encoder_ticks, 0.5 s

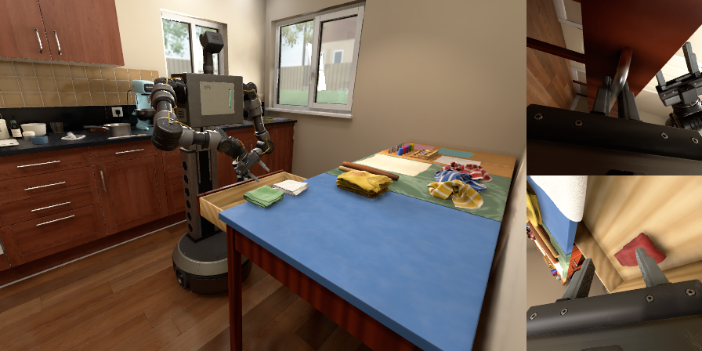R joints 65 27 -99 114 -25 -41 -3, 478 14 868, 41 59 -69, -38 -57 -72, 62. L joints 8 23 -102 93 70 -2 -66, 331 42 757, 87 -48 -10, 11 -1 99, 12. Torso joints 769. Base. Camera 1320 -784 1266, -68 65 -33, 69 73 2
2782,2353,926,3344,1765,1577,2008,62,2141,2311,885,3101,2850,2030,1299,12,769,0,0,2048

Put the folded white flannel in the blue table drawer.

2698,2336,906,3362,2049,1363,1869,62,2142,2312,884,3107,2849,2024,1285,0,769,0,0,2048
